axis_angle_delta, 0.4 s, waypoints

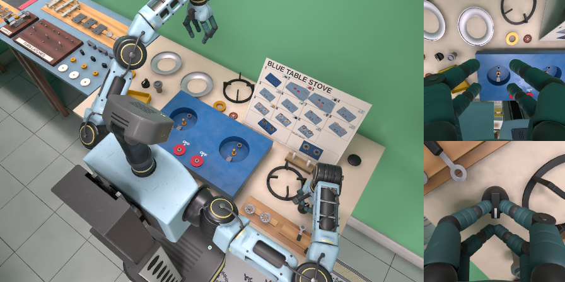R 355 -415 60, 0 0 -100, 45 89 0, 7, tips 19 -10 131, 19 13 131, -19 5 130, -19 -6 130. L 555 189 355, 0 0 -100, 0 -100 0, 36, tips 19 26 131, 19 -26 131, -19 -26 131, -19 26 131. Base. Camera -146 -413 1120, 41 34 -85, 60 -80 -3

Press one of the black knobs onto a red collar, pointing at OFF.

right position: -2.0 10.0 6.7; rotation: 0.06 -0.01 1.00 7.1; gripper: 0.0; thumb: 0.0 1.0 -0.4; index: 0.0 -1.7 -0.8; middle: 0.0 -1.3 -0.7; ring: 0.0 1.3 -0.7
left position: 0.0 0.0 0.0; rotation: -1.00 -0.08 -0.03 0.1; gripper: 3.6; thumb: 0.0 0.0 0.0; index: 0.0 -0.1 0.0; middle: 0.0 -0.1 0.0; ring: 0.0 0.0 0.0
base: 0.0 0.0 0.0
